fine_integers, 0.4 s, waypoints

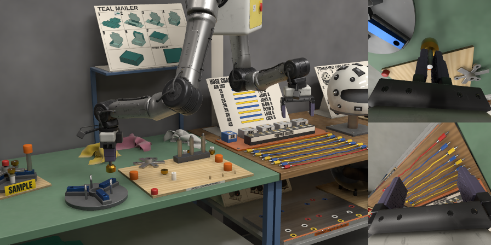R -253 0 222, -5 -4 -100, 96 26 -5, 94. L 376 334 100, 0 0 -100, 30 -95 0, 11. Base. Camera -420 1914 672, 30 -92 -25, -95 -30 -2
-25329,-42,22165,-19064,-24826,955,9400,37611,33447,9984,31033,4731,-25,1132,0,0,0

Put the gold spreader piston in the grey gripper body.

-25302,-32,22160,-19068,-24830,950,9400,36423,45111,11027,31046,4741,-19,37,12,15,1
